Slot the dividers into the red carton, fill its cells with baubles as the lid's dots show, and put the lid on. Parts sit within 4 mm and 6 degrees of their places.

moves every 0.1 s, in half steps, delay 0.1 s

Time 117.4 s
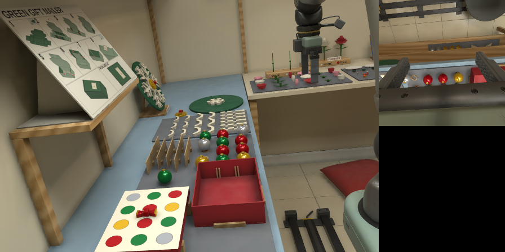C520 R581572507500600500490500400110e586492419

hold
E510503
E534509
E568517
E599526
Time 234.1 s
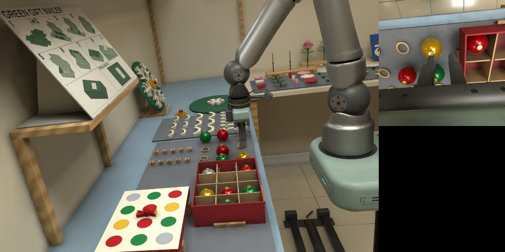C520 R523616495500600499490499400021e584492495

R500526512
R498518502
hold
hold
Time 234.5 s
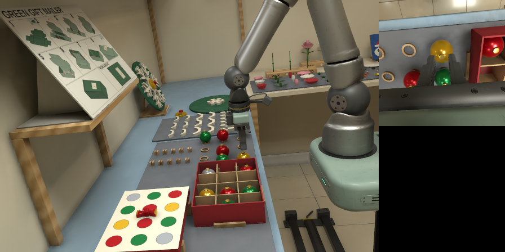C520 R523621497500600500490500400021e581493499

R500508500
R498516500
R496520501
R498520500
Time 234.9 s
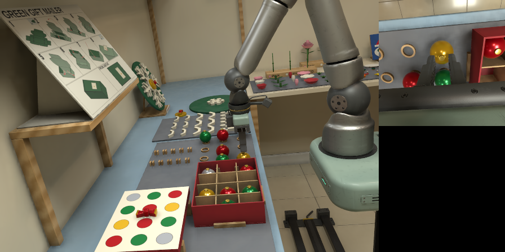C520 R522623498500600500490500400021e579494501

R500514500
hold
hold
R500500500500500500487
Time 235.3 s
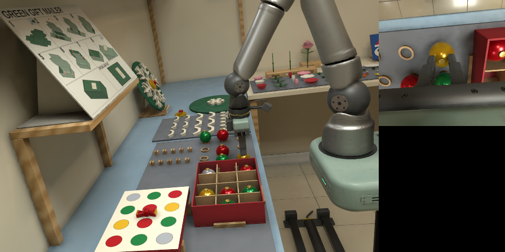C520 R522625497500600500490500400021e577495502

hold
R500502500
hold
R500502500500500500497
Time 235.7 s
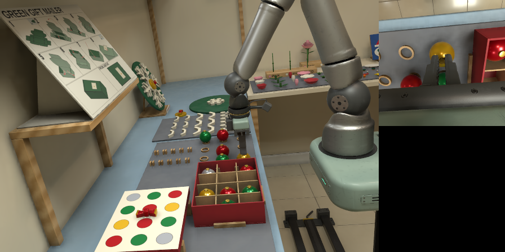C520 R522625498500600500490500401010e577495502

hold
hold
R500488500
R500470498
R500442490
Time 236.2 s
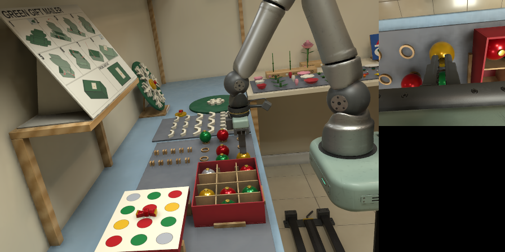C520 R522622497500600500490500400009e580494500

R497422476
R495430446
R494452420
R493476402
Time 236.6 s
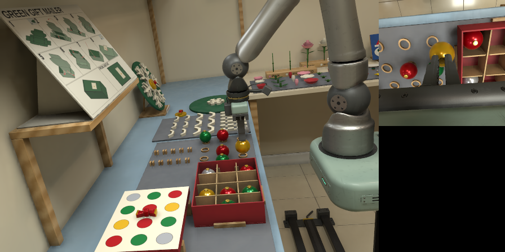C520 R521608486500600500490500400009e590491486

R494494395
R493502400
R492502408e465506521
R494502430
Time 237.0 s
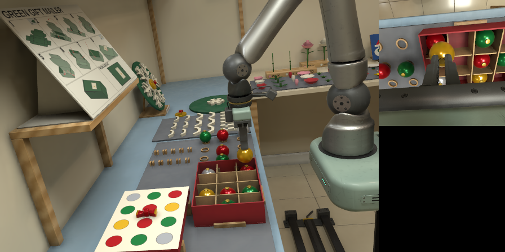C520 R520607464500600500490500400009e586491487

R496502458
R498502480
R499502494
hold
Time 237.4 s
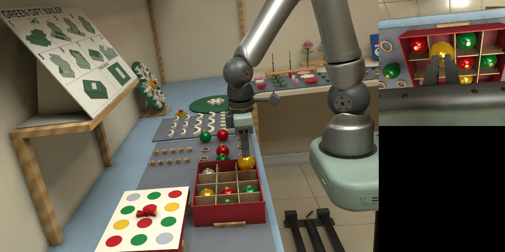C520 R519608459500600500490500401009e583492489

hold
R500508500
R502520500
R500538500
R500550500
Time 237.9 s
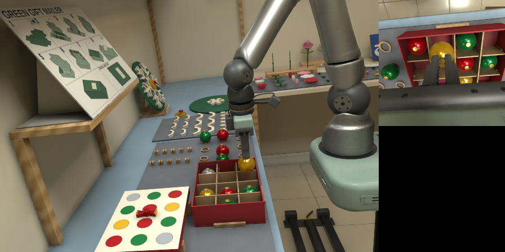C520 R520611459500600500490500401009e578493491

R500554500
R502548500
R500538500
R500526500
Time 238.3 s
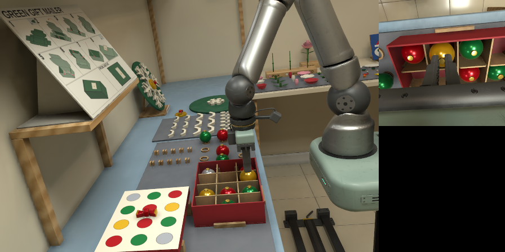C520 R520622459500600500490500400009e568497494

R500514502
R500504502500500500512
hold
hold
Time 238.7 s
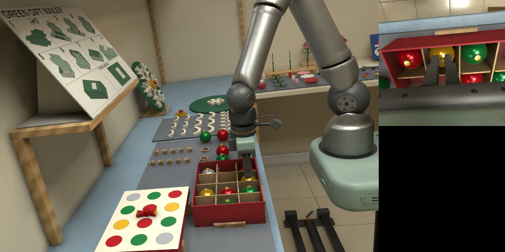C520 R520625459500600500490500401021e566497495

hold
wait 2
R500486500
R501472504
R503460526
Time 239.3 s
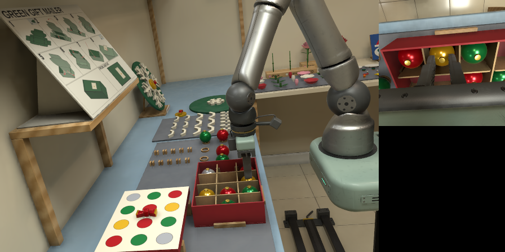C520 R520622459500600500490500401021e570496494

R505458554
R510472582
R513490599
R513500608
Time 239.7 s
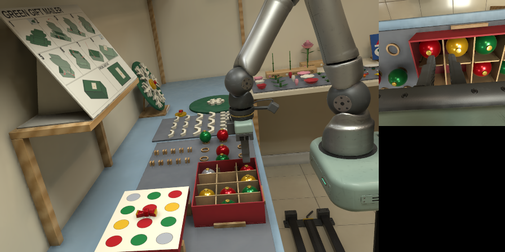C520 R521615472500600500490500401021e583492493

R513500608
R513500606e519498513
R513500606e514500520
R513500608e509500523
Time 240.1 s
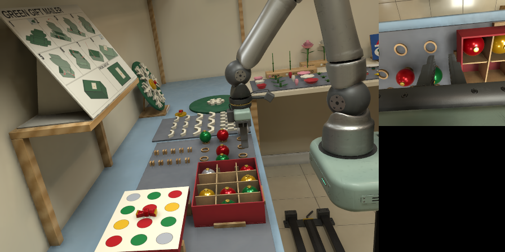C520 R524615496500600499490499401021e587492495

R513498608e505502527
R513498606
R513500606
R513500606
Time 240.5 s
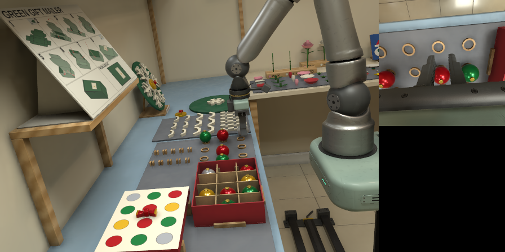C520 R527615520500600499490499400021e588493503

R513498608
R513498606
R513500606
R511500598e509518555
